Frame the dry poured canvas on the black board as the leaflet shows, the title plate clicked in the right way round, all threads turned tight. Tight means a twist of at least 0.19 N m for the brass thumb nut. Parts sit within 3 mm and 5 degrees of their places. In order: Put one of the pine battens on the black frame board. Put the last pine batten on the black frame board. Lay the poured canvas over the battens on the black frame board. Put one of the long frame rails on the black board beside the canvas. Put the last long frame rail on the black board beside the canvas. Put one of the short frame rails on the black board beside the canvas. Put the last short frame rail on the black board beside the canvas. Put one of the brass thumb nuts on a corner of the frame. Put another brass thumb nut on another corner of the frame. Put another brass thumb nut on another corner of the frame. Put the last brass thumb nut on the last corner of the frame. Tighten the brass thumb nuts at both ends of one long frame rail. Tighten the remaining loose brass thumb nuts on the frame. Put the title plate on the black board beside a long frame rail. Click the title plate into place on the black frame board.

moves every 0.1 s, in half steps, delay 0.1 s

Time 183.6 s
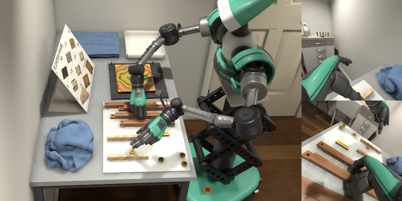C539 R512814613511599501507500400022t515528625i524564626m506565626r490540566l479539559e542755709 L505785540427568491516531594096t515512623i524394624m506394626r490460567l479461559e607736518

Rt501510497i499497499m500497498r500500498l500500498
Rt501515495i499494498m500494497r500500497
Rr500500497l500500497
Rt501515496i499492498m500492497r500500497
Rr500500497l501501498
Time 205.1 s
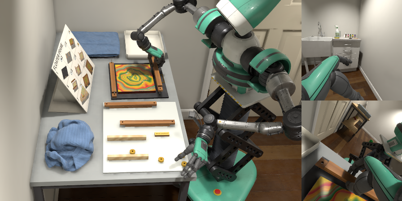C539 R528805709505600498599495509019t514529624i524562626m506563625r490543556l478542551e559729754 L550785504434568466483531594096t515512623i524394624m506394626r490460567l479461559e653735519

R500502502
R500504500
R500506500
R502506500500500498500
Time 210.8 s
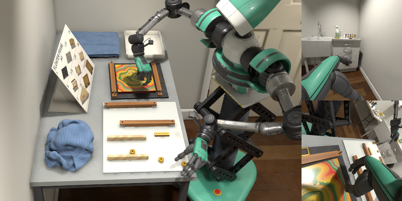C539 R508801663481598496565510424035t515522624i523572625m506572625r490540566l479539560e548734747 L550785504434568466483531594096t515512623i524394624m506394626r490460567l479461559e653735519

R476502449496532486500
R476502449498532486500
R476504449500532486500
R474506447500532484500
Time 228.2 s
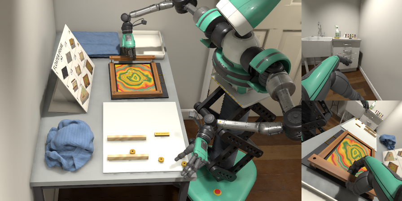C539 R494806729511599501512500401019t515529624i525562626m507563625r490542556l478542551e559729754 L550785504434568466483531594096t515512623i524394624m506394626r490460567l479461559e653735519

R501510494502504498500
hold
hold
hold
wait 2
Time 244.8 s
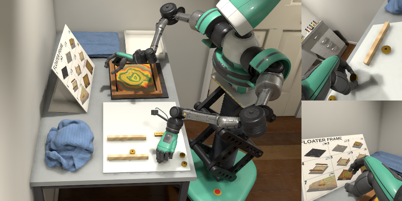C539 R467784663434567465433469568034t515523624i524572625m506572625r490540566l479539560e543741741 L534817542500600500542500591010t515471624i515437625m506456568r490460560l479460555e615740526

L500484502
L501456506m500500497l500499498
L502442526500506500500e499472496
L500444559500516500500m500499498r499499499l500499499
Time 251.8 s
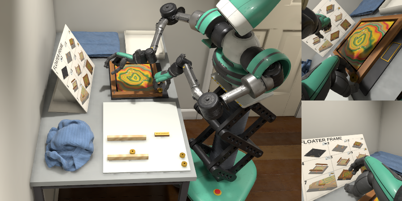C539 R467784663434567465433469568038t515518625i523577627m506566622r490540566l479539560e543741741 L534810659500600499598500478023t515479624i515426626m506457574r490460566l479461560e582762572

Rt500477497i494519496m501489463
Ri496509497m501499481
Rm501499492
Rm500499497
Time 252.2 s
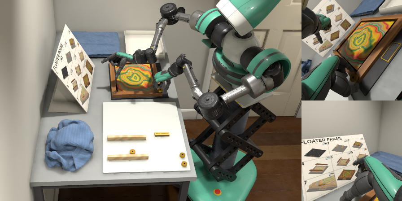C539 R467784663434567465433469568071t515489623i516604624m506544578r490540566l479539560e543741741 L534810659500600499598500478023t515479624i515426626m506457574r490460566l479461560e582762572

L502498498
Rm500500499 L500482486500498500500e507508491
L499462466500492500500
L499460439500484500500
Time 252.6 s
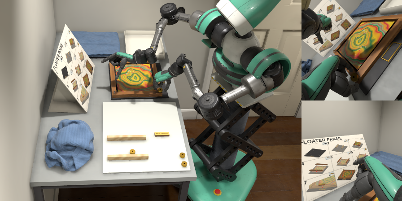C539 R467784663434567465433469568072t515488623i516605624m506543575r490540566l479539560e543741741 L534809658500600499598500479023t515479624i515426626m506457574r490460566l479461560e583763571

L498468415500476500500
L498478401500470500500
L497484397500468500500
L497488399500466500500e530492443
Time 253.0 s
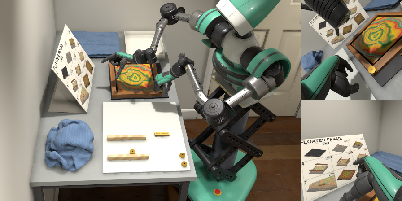C539 R467784663434567465433469568072t515488623i516605624m506543574r490540566l479539560e543741741 L534802642500600499600500495023t515479624i515426626m506457574r490460566l479461560e587762560

L498488401500464500500e531490447
L496488402500464500500e533494451
L498490403502464500500e536496454
L498488405502464502500e536494458
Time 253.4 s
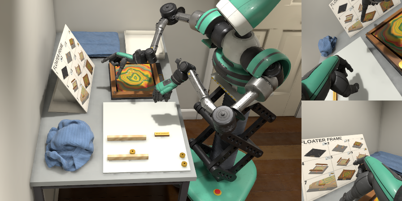C539 R467784663434567465433469568072t515488623i516605624m506543574r490540566l479539560e543741741 L533799620499600500598501522023t515479624i515426626m506457574r490460566l479461560e595761548

L497488408502466502500
L499490409503466504500
R502500498t500502501i499499501 L501490411503466504500
R507502477500496502500t500507502i499494502 L503488413503466506500
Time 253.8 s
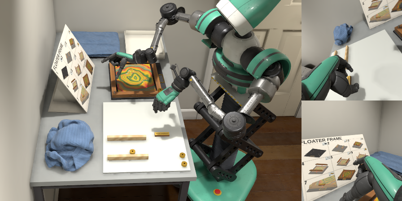C539 R467784663434567465433469568072t515488623i516605624m506543574r490540566l479539560e543741741 L533797602498600502590501544023t515479624i515426626m506457574r490460566l479461560e604760539

R517506449498490502500t500511501i499489501 L505488412503466508500e541490466
R523508424500486502500t500513501i500488501 L507490412505466509500e544488467
R527508409503482504500i500489500 L510488414505466509500e548490471
R530508403505480503500i501489500 L514490415504468512500e551490472
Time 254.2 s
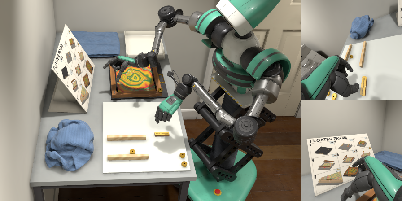C539 R471785653436566461429469563057t514497624i515594626m506543574r490540566l479539560e540745736 L534794580491599504573504568023t515479624i515426626m506457574r490460566l479461560e614759532

R532510402507478503500i500489500 L516490417502468514500e553490474
R530510401510476503500t500502498i500489500 L518490418502468516500e555492476
R528508401512476500500t500507499i500489500 L518488418502468516500e555488478
R528510403516474498500t500510500i500495500 L521492420503470518500
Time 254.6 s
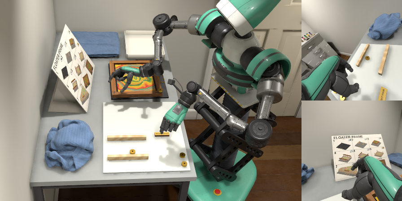C539 R477787634440566455422465551044t515504625i515582626m506543574r490540566l479539560e533751724 L537792564481598504557508582023t515479624i515426626m506457574r490460566l479461560e625757526

R528510403520474497500t500511500i500496500e476510435 L521490420501472520500
R528510403521474495500t500511500e475504429 L521492420499472520500
R527512407523476491500t500501500i500494499m500500499e479500428 L521492422497472523500
R524512414525476488500t500499500i500499500m500501500e482498430 L521492424498474525500
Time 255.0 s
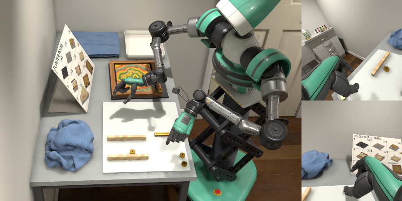C539 R483790613450573454414460531029t515515625i515574626m506543574r490540566l479539560e528754710 L541790546467594499536513593023t515479624i515426626m506457574r490460566l479461560e638754523

R522512418525476488500t500503500m500501500e486494431 L521490424496476525500
R521514422527478488500t500506499i500496499m500500499e490494431 L521492424494476525500
R519510424526480486500t500501500i500501500m500499500e492490428 L521492424492476525500
R520512426524478484500t500501500i500501500m500500501e496490428 L521494424490476526500
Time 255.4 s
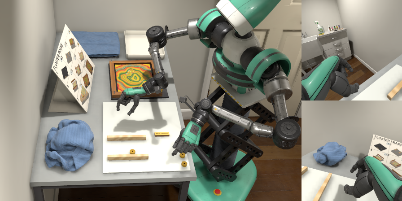C539 R489794592466586463407465505024t515519624i515571625m506544574r490540566l479539560e525753694 L545787527449585487511521597023t515479624i515426626m506457574r490460566l479461560e649750521

R520514426524478484500m500500501e500490429 L519492424490478526500
R518512427524478486500e505488424 L519492424487480524500
R518514427524478486500e510488420 L520494428487482524500
R517516425524480484500e516488417 L513496454492488515500
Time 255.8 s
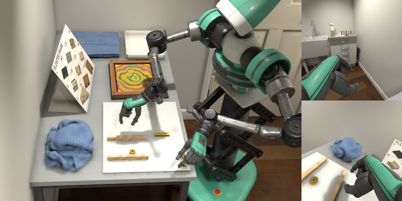C539 R494797578480594474404475486023t515520624i515572625m506544574r490540566l479539560e525751678 L549786512439575474493528596023t515479624i515426626m506457574r490460566l479461560e656747521

R519520424524480484500e523488412 L506498483497494507500
R520526426522478487500e534492412
R518530429520478487500e544494413 L500498502
R513536448513486490500
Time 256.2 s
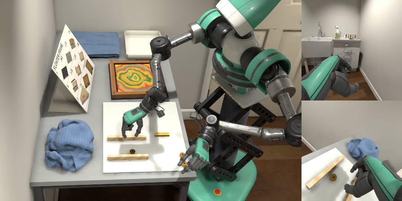C539 R499802560495600492407493465023t515520624i515572625m506544574r490540566l479539560e530748658 L551785504434567466483532593023t515479624i515426626m506457574r490460566l479461560e658746521

R508540473505492495500
R503528490502496500500
hold
hold
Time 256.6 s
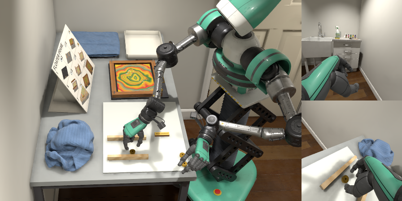C539 R501809553501600499409500458023t515520624i515572625m506544574r490540566l479539560e537750648 L551785503434567466483532593023t515479624i515426626m506457574r490460566l479461560e658746521

R500500502
hold
R500504500
R500508500
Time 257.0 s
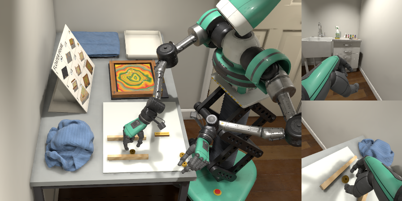C539 R501810553500600499410500457023t515520624i515572625m506544574r490540566l479539560e537750648 L551785504434567466483532593023t515479624i515426626m506457574r490460566l479461560e658746521

R500516500
R500520500
R500524500
R500524500
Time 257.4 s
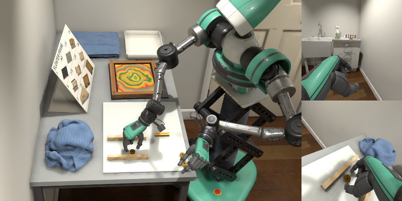C539 R501813553500600499409500458023t515520624i515572625m506544574r490540566l479539560e538751647 L551785504434567466483532593023t515479624i515426626m506457574r490460566l479461560e658746521

R502516500
hold
hold
Rt501502500i500499500
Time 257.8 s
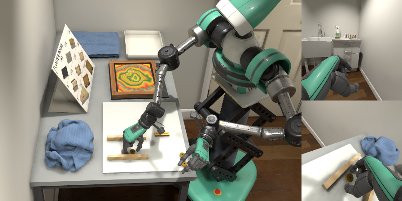C539 R501816552500600499409500458023t515520624i515572625m506544574r490540566l479539560e539753647 L551785504434567466483532593023t515479624i515426626m506457574r490460566l479461560e658746521

Rt501505500i500495500
hold
Rt500505500i500495500
Rt500504500i500494500
Rt500504500i500494500
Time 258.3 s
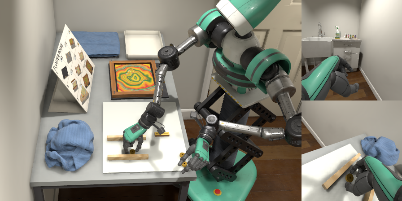C539 R501816552500600499409499458016t515525624i515569626m506543574r490540566l479539560e539753647 L551785504434567466483532593023t515479624i515426626m506457574r490460566l479461560e658746521

Rt500504500i500493500
Rt500505500i501492499
Rt500502500i501491499
Rt500503499i501494498
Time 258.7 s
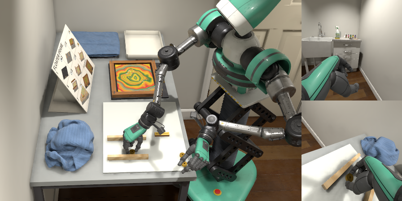C539 R501816552500600499409499458011t515529625i515565626m506543574r490540566l479539560e539753647 L551785504434567466483532593023t515479624i515426626m506457574r490460566l479461560e658746521

Rt500507498i501490497m500500498r500500499l500500499
Rt501513496i502487496m500500497r500500497l501500497
Rm500500497
Rm500500497r500500497l501501497
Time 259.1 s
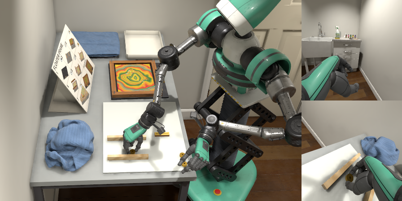C539 R501816552500600499409499458010t515529624i515563626m506544572r490540564l479539558e539753647 L551785504434567466483532593023t515479624i515426626m506457574r490460566l479461560e658746521

Rm500500497r500500497l501500498
Rm500500497l500500498
Rm500500497r500500497l500500498
hold
Rm500500497r500501497l500501498
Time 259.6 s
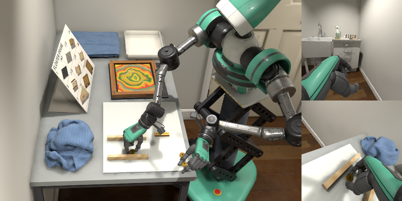C539 R501816552500600499409499458010t515529624i515563626m507544568r490540560l479540554e539753647 L551785504434567466483532593023t515479624i515426626m506457574r490460566l479461560e658746521

R500500500
R499478504500502498500m500500497l500501498
R496448511r499501499
R489438538500506500500e462474542
R482448569500512500500m500501499r500501499l500501499e453478567
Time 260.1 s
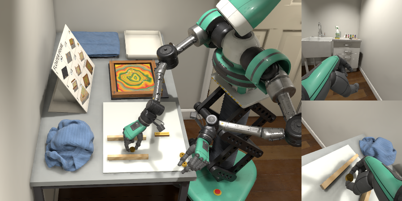C539 R501811553501600499409500458010t515529624i516563626m507544564r490541557l478541552e537751649 L551785504434567466483532593023t515479624i515426626m506457574r490460566l479461560e658746521

R475466591500516500500e455488581
R474482599502518500500e462496584
R472494601502518500500t502511497r499501499e470500585
R472498601502520498500e476500584
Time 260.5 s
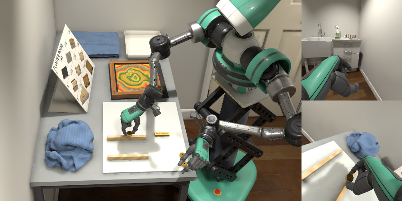C539 R497804568500600498406499467010t515529624i516563626m507545563r490542556l478542551e527748665 L551785504434567466483532593023t515479624i515426626m506457574r490460566l479461560e658746521

R473498603500520498500e484500583
R475500603500520500500e490500582
R472500601502522500500e493496578
R475502603502522500500e497496575
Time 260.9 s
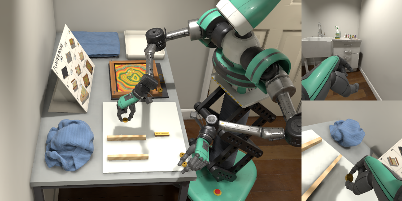C539 R490803593500600498402499483010t516529624i516563626m507545563r489542556l478542551e523748684 L551785504434567466483532593023t515479624i515426626m506457574r490460566l479461560e658746521

R472500601502522500500e503496576
R472498601502522500500e507494574
R474500601500520500500e510492571
R474500601500520500500e514490571
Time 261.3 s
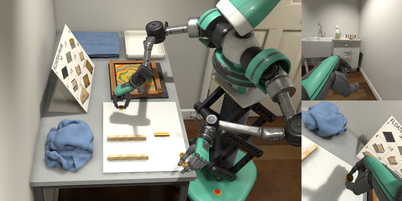C539 R485803612499600499400499497010t516529624i516563626m507545563r489542556l478542551e524747700 L551785504434567466483532593023t515479624i515426626m506457574r490460566l479461560e658746521

R474498599502520500500e516488568
R474500599502518498500e520490566
R475502593500516500500e521488558
R478502582500514500500
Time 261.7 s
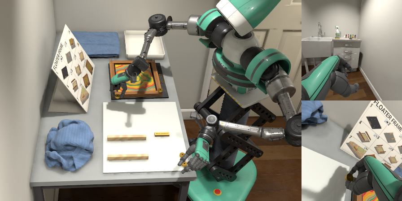C539 R478803637500600499401500514010t516529624i516563626m507545563r489542556l478542551e527745716 L551785504434567466483532593023t515479624i515426626m506457574r490460566l479461560e658746521

R483510565502512500500
R489516546502508500500
R494512525
R497504508
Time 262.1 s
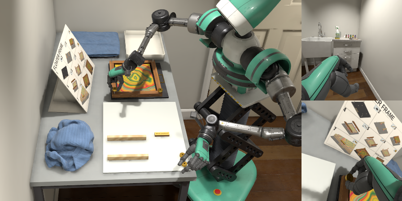C539 R474805651499600500403499523010t516529624i516563626m507545563r489542556l478542551e531743725 L551785504434567466483532593023t515479624i515426626m506457574r490460566l479461560e658746521

hold
hold
hold
R502502498
R501506496
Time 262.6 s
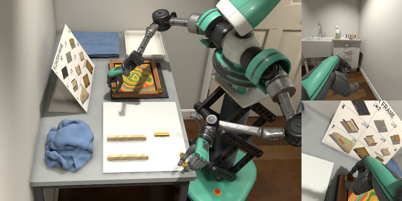C539 R474806653499600500403499523010t516529624i516563626m507545563r489542556l478542551e532743725 L551785504434567466483532593023t515479624i515426626m506457574r490460566l479461560e658746521

R501508496
R500506498500498502500
R500506500
R500508502500500500500
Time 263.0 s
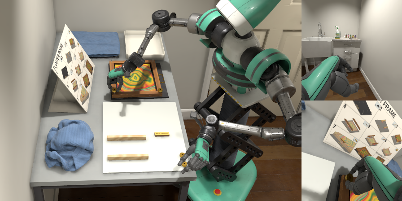C539 R474808652499600500402499522010t516529624i516563626m507545563r489542556l478542551e531744725 L551785504434567466483532593023t515479624i515426626m506457574r490460566l479461560e658746521

R500508500
R500508500
hold
R502500500
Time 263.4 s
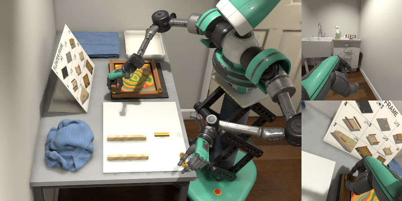C539 R474810652499600500403499522010t516529624i515563626m507545563r489542556l478542551e531745725 L551785504434567466483532593023t515479624i515426626m506457574r490460566l479461560e658746521

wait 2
Rt500507498i501492498
Rt500501500i500499500
Rt500499500i500501500
Rt500498500i500501500
Rt500498500i500501500
Rt500497500i500502500
Rt500493500i500508499m500499503r500499502l500499502
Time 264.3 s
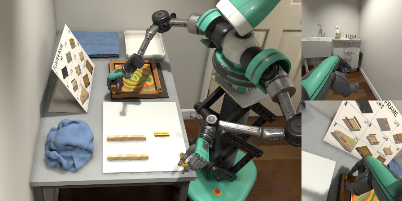C539 R474809652499600500402499522013t516528624i515566626m507545563r489542556l478542551e531745725 L551785504434567466483532593023t515479624i515426626m506457574r490460566l479461560e658746521

Rm500498504r500499503l500499503
Ri500505499m500498507r500498507l501498506
Ri500501500m500500506l501499503
Rm500501506l501498503
